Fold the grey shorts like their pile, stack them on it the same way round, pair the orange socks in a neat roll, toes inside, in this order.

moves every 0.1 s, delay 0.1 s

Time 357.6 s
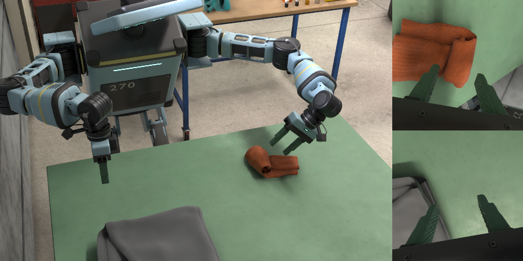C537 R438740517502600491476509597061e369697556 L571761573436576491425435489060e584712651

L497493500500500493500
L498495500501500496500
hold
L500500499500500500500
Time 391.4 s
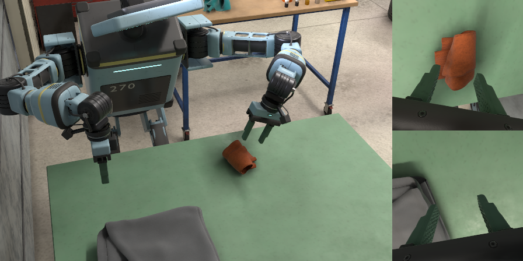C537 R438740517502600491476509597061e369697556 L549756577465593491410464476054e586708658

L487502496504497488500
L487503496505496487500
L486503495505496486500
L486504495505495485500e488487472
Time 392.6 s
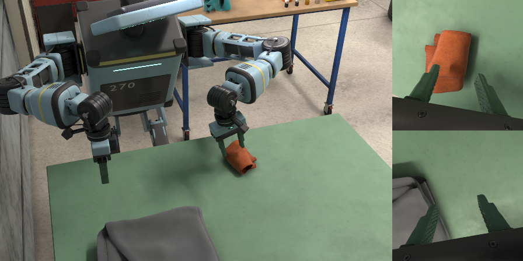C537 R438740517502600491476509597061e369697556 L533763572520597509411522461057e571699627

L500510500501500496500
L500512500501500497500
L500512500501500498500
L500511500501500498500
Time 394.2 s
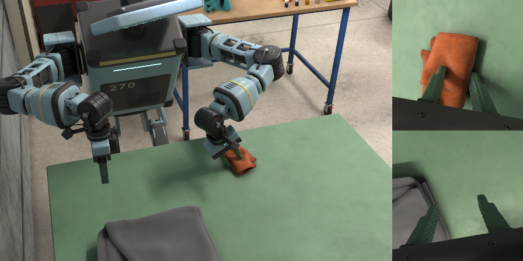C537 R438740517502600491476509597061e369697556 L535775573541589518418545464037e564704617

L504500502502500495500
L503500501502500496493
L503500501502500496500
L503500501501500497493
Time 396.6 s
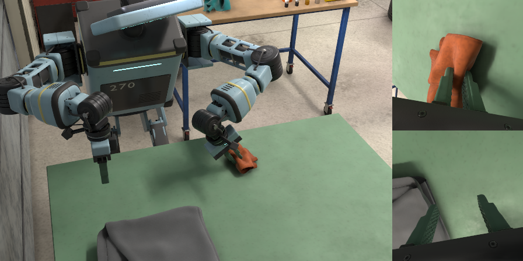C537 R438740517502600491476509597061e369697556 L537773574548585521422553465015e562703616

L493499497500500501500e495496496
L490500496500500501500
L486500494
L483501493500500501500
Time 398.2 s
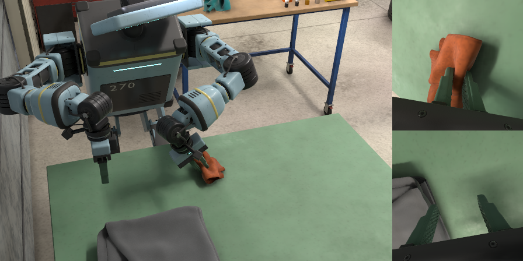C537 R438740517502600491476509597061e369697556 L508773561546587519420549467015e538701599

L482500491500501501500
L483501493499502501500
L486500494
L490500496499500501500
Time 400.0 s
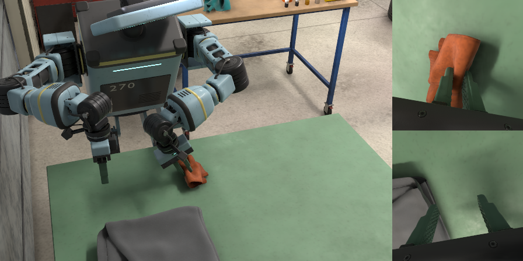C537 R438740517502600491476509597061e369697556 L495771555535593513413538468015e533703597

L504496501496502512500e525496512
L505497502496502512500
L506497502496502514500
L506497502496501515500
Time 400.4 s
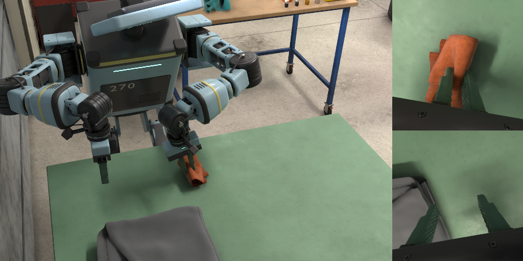C537 R438740517502600491476509597061e369697556 L497769556518598506407519468015e545702603

L507497502495501515500
L507498502495502515500
L507498502495502516500
L507498502495502516500
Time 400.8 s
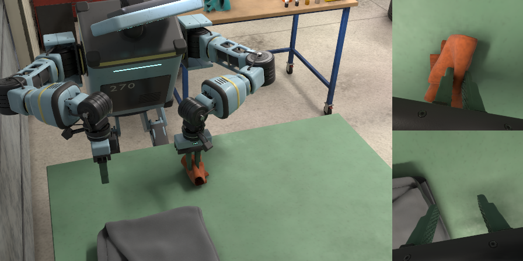C537 R438740517502600491476509597061e369697556 L500768557496600499405496470015e558705611

L507499503496502515500
L506500502496502515504
L506501502496501515500e519512523
L506501502496501515500e517512522
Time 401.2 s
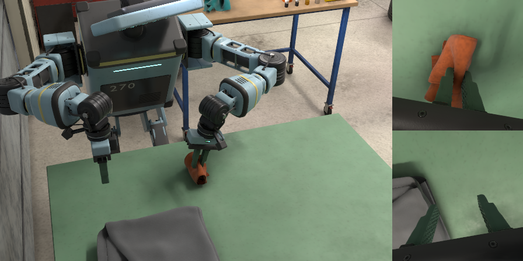C537 R438740517502600491476509597061e369697556 L503768558473596492408472473014e568711621

L505501502496502516500e515514521
L506502502496503515500
L506502501496502515500
L505503501497502514500
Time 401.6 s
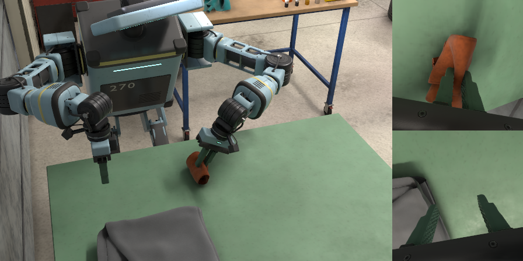C537 R438740517502600491476509597061e369697556 L506768559451586487416450478014e575717630

L504502501498501509504
hold
L500500500
hold
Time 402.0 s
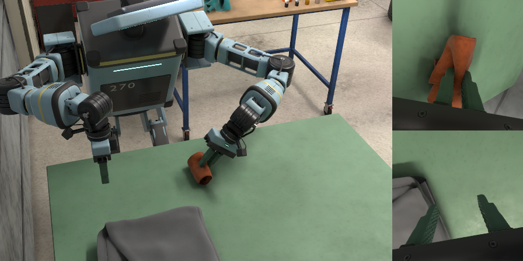C537 R438740517502600491476509597061e369697556 L508769559440579485424438481013e577722635

hold
hold
L501500500499500502500
L502501501499500505500
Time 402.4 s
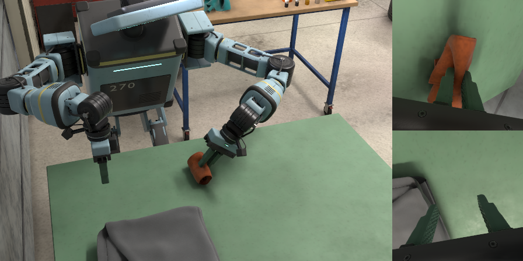C537 R438740517502600491476509597061e369697556 L508769559440578485424438481013e577722635

L503502501499501507500
L504502501498501508500
L505501501498500509500
L505502501498500510500
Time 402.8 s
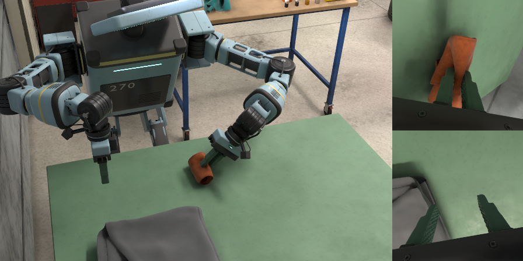C537 R438740517502600491476509597061e369697556 L509769559432571484431430483013e578725638

L504502501498501510500
L504502501498501509500
L504501501498501507500
L503500501498500506500
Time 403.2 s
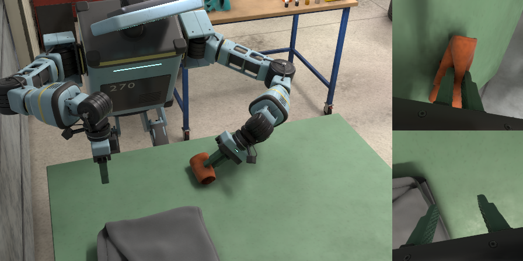C537 R438740517502600491476509597061e369697556 L511770560423561482441421486013e579730642

hold
hold
hold
hold
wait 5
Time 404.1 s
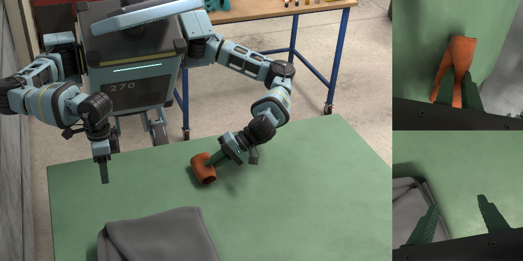C537 R438740517502600491476509597061e369697556 L512770560420558481444418487013e579731643

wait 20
L501500500500500500510
hold
L501499500
L501499500500500500497
L501499500
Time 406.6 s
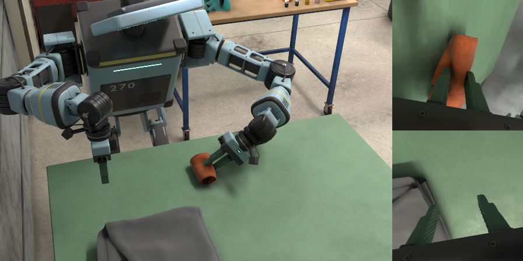C537 R438740517502600491476509597061e369697556 L512770560420558482444418487023e579731643

L501499500500500500504
L501498500500500500507
L502498501
L502498501500500499504
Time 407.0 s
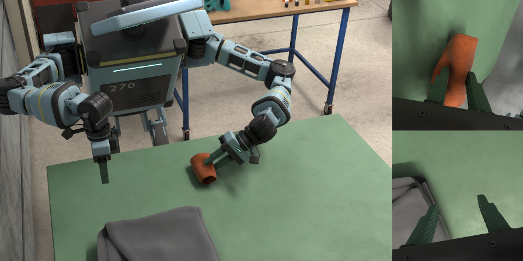C537 R438740517502600491476509597061e369697556 L513769560420558482444418487027e579731644

L503499501
L503499501500501499504
L504498501501500499500
L504497500501500498503
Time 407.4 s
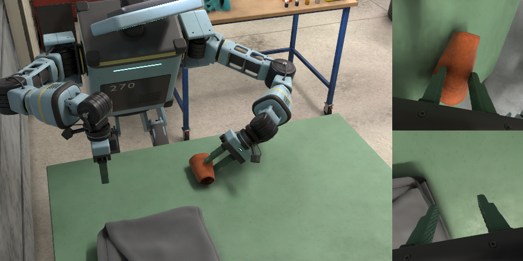C537 R438740517502600491476509597061e369697556 L514769561421559482443419487035e580730644

L505497501500500498500e502492501
L506497501500500498504
L507497502501500497500
L507497502501500497503
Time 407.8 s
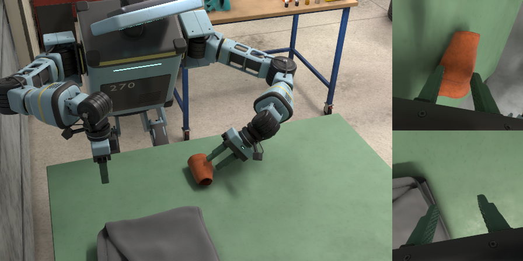C537 R438740517502600491476509597061e369697556 L516767561423561482441421486042e580728644

L506496501501500497500
L506496501501500497500
L507495501500500496500
L507495502500500496505
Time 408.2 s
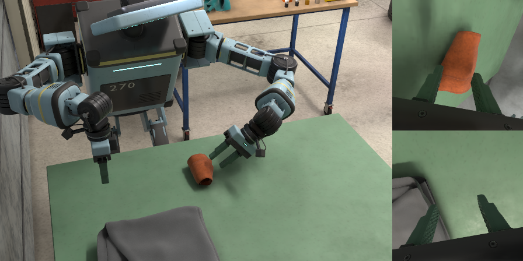C537 R438740517502600491476509597061e369697556 L519766562426565483437424485045e581726645

L506495502501500496500
L505495501501500496500
L505495501501500496500
L505494501501500497500
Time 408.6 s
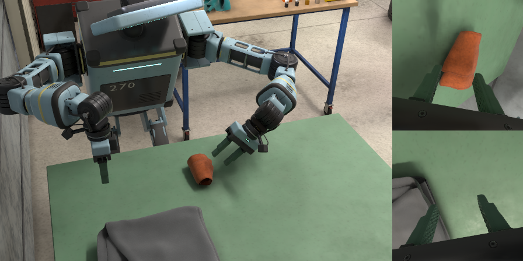C537 R438740517502600491476509597061e369697556 L522763562430569484432428485050e581723645

L504493501501500497500
L504494501501500496500
L504494501501500496500
L504493501501500497500
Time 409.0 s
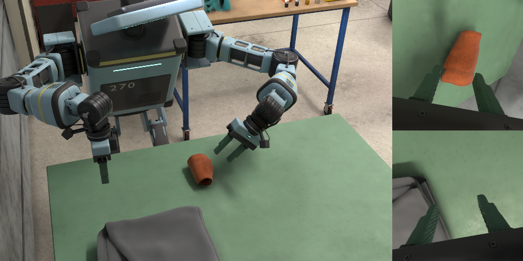C537 R438740517502600491476509597061e369697556 L524761563434573485429432483050e582721645

L504493501501500497500
L503493501500500497500
hold
hold
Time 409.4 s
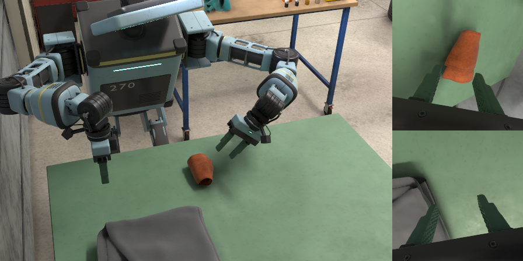C537 R438740517502600491476509597061e369697556 L525758563437576485426436483050e582719645

hold
R509501502500496500496 L498499504501500498497
R519501504500492500492 L496498508501501496500
R523501504499491499500 L495498509501501496500
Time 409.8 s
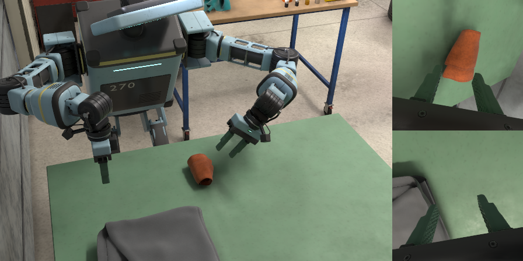C537 R439740517502600491474509596057e370697556 L525757564438577486425437482047e582718645

R522502504499491499497 L495498509501500496496
R521503504499490499500 L495498508501500496500
R521503504498490499497 L495499508501501496500
R520503504498491499500 L495499508501501496500
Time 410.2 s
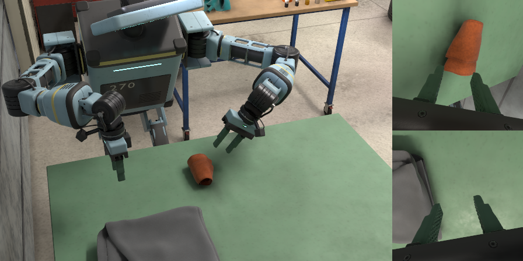C537 R450741520505599490459511590047e378698555 L522756568444582488420442482043e582716646

R520504505499491499496 L495499508501500496496
R520504504499490499500 L495500508501500496500
R520504504498490499497e513499500 L494500507501501496500e500493499
R520504504498490499500 L494500507501501496500
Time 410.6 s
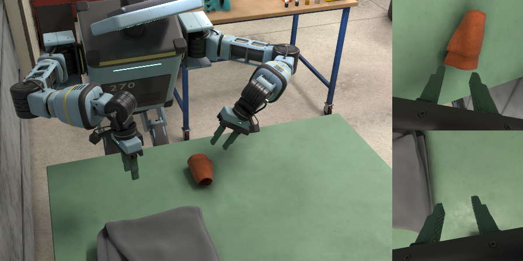C537 R458743521507599489448513584043e382699555 L521756571448585489417447482039e583715646

R519504504498489499497 L495499507500500496495
R519505504498489498500 L495500506501500496500
R519505504498490498496 L495500506501501496500
R518505504499490499500 L494500506501501496500
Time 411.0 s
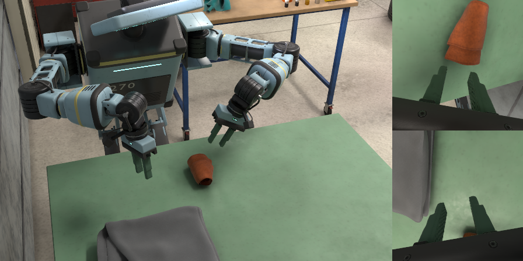C537 R467744523511599488435516574037e388700555 L518756574454588490414453482034e582713646

R518505505499489499497 L495501505501500496496
R518505504498489498500 L495501505500501497500
R518505504498489498500 L494500505500501497500
R517506504498488498500 L494501504501500496500
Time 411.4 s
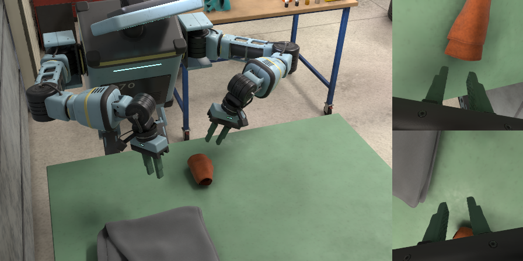C537 R475747525515598488424519562030e393702555 L516756577458591492411458483030e582712645

R517507505498487497495 L494501504501500496496
R517507504498486496500e507503500 L494502504501501497500
R518507504498485496497 L494503504501501496500
R518508505498485495500 L493504504501501496500
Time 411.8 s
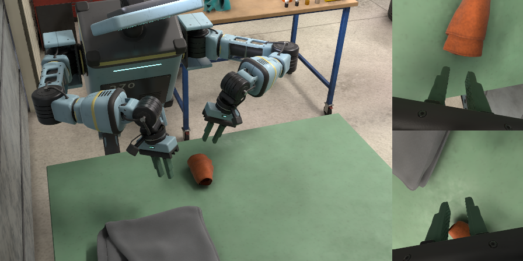C537 R483750527523597489413525543022e397704555 L513757579464593493409463483026e581711642

R518509505499484494500 L493504504500501496497
R517509505499483494500 L493504503500501496500
R517510506499483494495 L493505503501501497500
R517510505499484494500 L493506503501500497500
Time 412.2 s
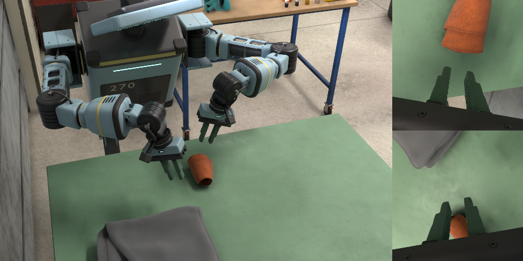C537 R490753529532595494408532523022e399708555 L510758580469595494406469484023e580710639

R516511505499485494497 L494506503501500497496
R515510505499486495500 L494506503500501497500
R514511505499487495500 L493506502500501497500
R514511505500489495500 L494507502501500497500
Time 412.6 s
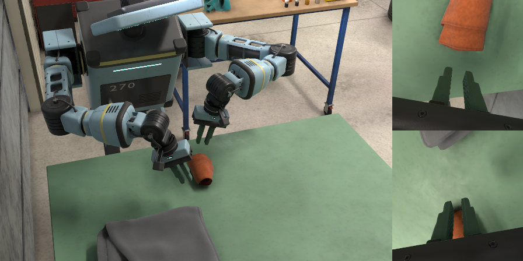C537 R497758532540592501408540500014e402714556 L507761581474596496405473484019e578710636

R513510504500492496496 L495507501501500497497
R512510504500494497500 L496507500
R511510504500496497500 L496506500500500499500
R510510503500498498500 L497507500
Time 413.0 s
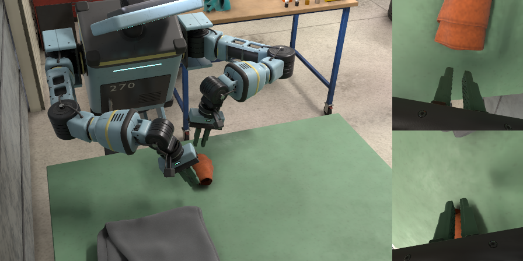C537 R503762534545589507412546488010e406719557 L505764582477597497404477484016e576711633

R509510503500499498500 L497508500
R508510503e505503502 L497508500500500499500
R508510503500500499500e505502502 L497509499
R508510503500500499500 L498510499
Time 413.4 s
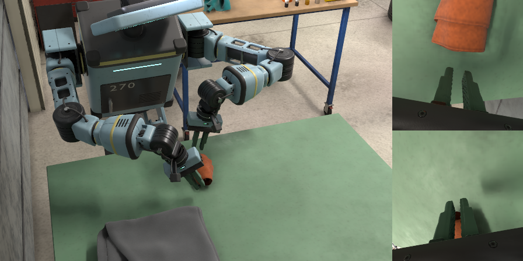C537 R507767535548588508414548486010e409722558 L503767582478598497404478484016e575712632

R507511503 L498511500
R507510503500501499500 L498510499e499500498
R506510503 L498511499e499500498
R505510503 L499511500500500499500e498506498
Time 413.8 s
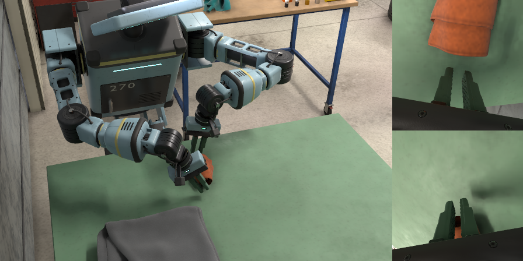C537 R511771537549587508414549486010e411724559 L502772582479598497404478484016e575714630

R505510503 L499511500e498507498
R503507502 L500507500e499503499
L500503500
hold
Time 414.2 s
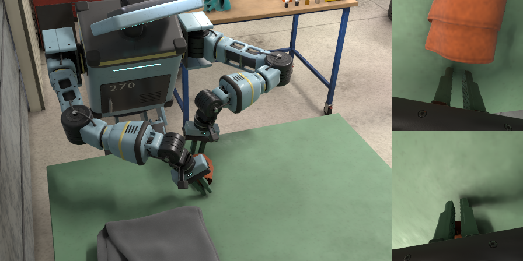C537 R512775538549587508414550487010e413726560 L502776582480598497403479484016e574716630

hold
R501500501 L501500498
R501500504 L501500497
R501500505 L501500497
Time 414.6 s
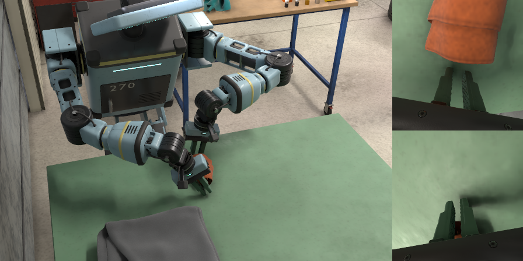C537 R513775538549587508414550487010e413726560 L502776581480598497403479484016e574716630

R501500504 L501500497500499500500
R501500504 L501500497
R501500505 L501500497
R500500504 L501500497
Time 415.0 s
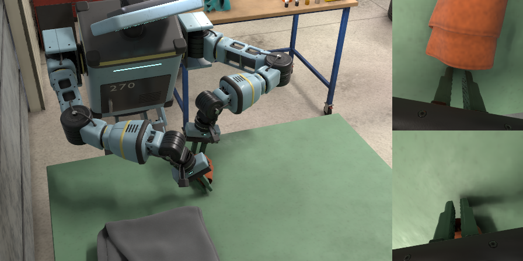C537 R513775540549587508414550487010e412726560 L502776580480598497404479483016e574716629

L501499496
R500500502 L501499496
R500500502 L501500497
L501500498
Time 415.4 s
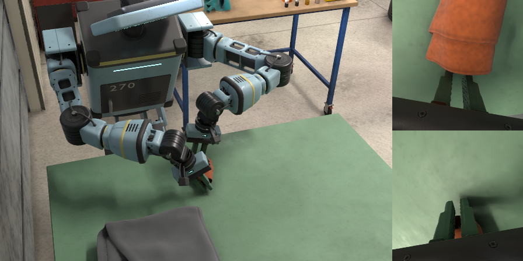C537 R513775541549587508414550487010e412726560 L503776578480598497404479483016e574716629

R499500501 L500500497
R499500502 L500500497
L501500497
R500500501 L501500497
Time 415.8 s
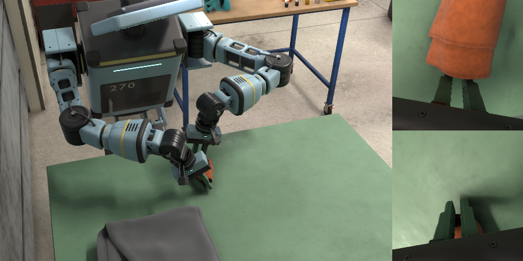C537 R513775542549587508414550487010e411726559 L503776577480598497404479484016e573716628

L501500497
R500500501 L500500497
R500500502500500500497 L500500497
L501500497
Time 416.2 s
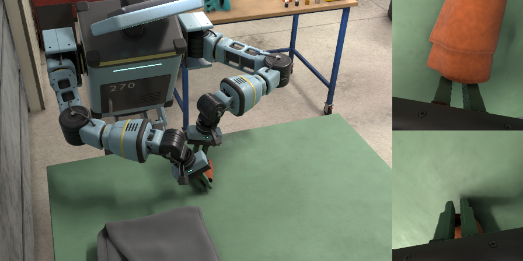C537 R513775542549587508414550487010e411726559 L503776576480598497404479483016e573716628

R500500501500500500505 L501500497
L500500497
L500500497
L501500497
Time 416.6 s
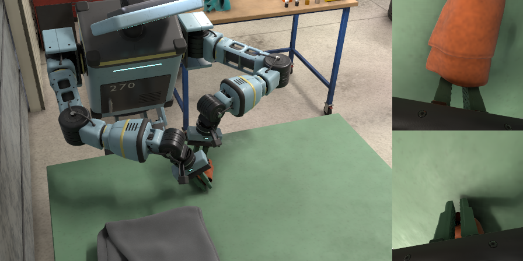C537 R513775543549587508414550487009e411726559 L504776574480598497404479484016e573716627

L501500498
L500500499
L500500499
hold
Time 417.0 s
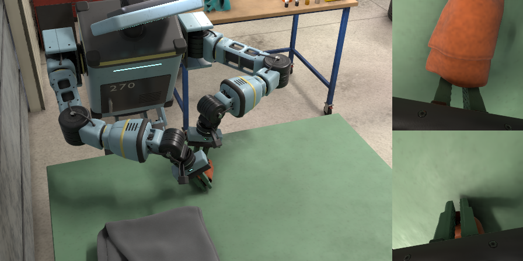C537 R513775543549587508414550487009e411726559 L504776573480598497404479483016e572716627

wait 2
L500500499
L500500498
L501500497
L501500497
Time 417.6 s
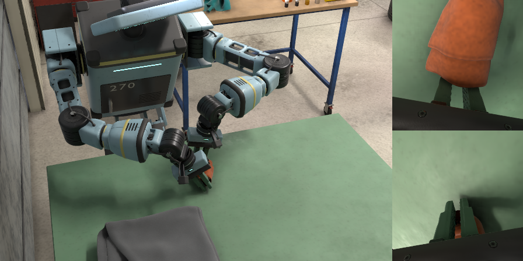C537 R513775543549587508414550487009e411726559 L504776573480598497404479483016e572716627

L500500497
L500500497
L500500497
L501500498
